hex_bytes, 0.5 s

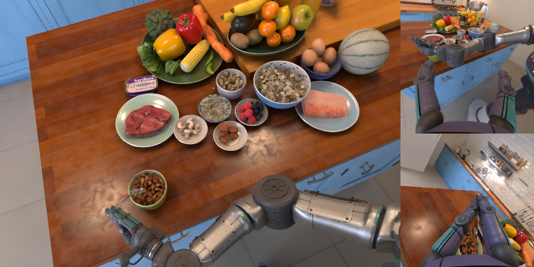R -196 560 127, -85 5 53, 33 -73 60, 0, tips 0 11 96, 8 18 104, -8 16 104. L -50 478 -93, 25 30 92, 97 -5 -25, 83, tips 0 50 96, 8 -49 97, -8 -49 97. Camera 721, -4 87 50, 100 4 0

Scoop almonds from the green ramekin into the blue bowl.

7767A980B80E7FD871FFF800800800800800800800800800800800800800800800000800800800800800800800800800
